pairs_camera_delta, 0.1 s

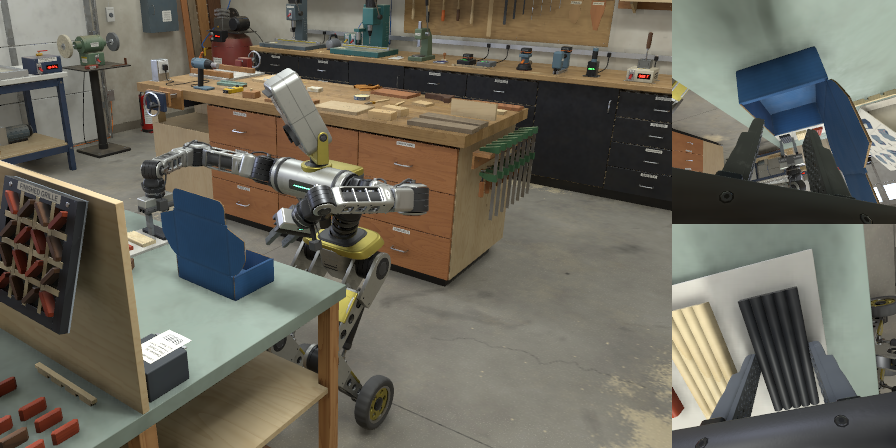R -599 17 2143, -1 93 37, 64 -28 72, 49. L -155 46 1677, -57 50 66, -80 -16 -58, 40. Base. Camera 1650, 1 -93 -37

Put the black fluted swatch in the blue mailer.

R: position x=+0 y=-7 z=-3 grip=-8 | L: position x=-1 y=+0 z=+0 rotation rx=+0.0 ry=+0.0 rz=-0.1 | base forward=+0 left=+0 turn_left=+0.0
